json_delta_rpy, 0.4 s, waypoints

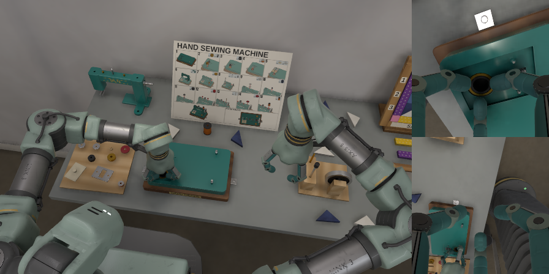R 411 -329 290, 0 0 -100, -94 34 0, 41, tips 0 -29 147, 25 15 146, -25 15 146. L 467 31 48, 4 3 -100, 98 22 5, 28, tips 0 22 132, 19 -11 132, -19 -11 132. Base. Camera -35 -185 1047, 56 8 -83, 15 -99 1

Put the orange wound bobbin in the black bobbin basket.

{"right": {"position": {"x": 0.0, "y": -0.1, "z": 0.0}, "thumb": {"thumb_x": 0.0, "thumb_y": 0.6, "thumb_z": -0.7}, "index": {"index_x": 0.3, "index_y": 0.3, "index_z": 0.1}, "middle": {"middle_x": -0.3, "middle_y": 0.3, "middle_z": 0.1}}, "left": {"position": {"x": -11.9, "y": 36.2, "z": 21.6}, "rotation": {"roll": -0.4, "pitch": 0.4, "yaw": -2.7}, "grip": 0.12, "thumb": {"thumb_x": 0.0, "thumb_y": -0.6, "thumb_z": -0.8}, "index": {"index_x": -1.4, "index_y": 1.0, "index_z": -0.6}, "middle": {"middle_x": 1.6, "middle_y": 1.5, "middle_z": -0.6}}, "base": {"forward": -0.1, "left": 0.0, "turn_left": 0.0}}
